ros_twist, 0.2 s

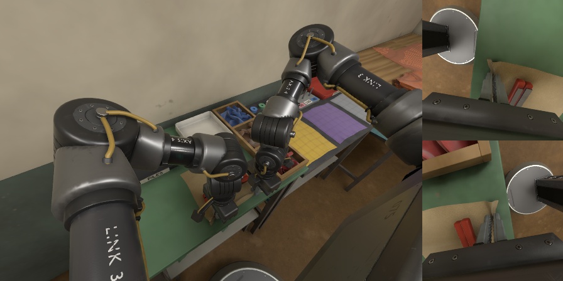R 343 -164 13, 0 0 -100, -100 8 0, 6. L 358 -6 13, 0 0 -100, 100 -8 0, 4. Base. Camera 198 175 615, 52 -43 -74, -60 -80 5

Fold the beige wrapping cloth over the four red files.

right_twist: {linear: {x: 0.012, y: -0.001, z: -0.003}, angular: {x: 0.00, y: 0.00, z: 0.00}}
right_gripper: {position: 0.006}
left_twist: {linear: {x: 0.011, y: 0.002, z: 0.005}, angular: {x: 0.00, y: 0.01, z: 0.00}}
left_gripper: {position: 0.004}
cmd_vel: {linear: {x: 0.000, y: 0.000}, angular: {z: 0.00}}
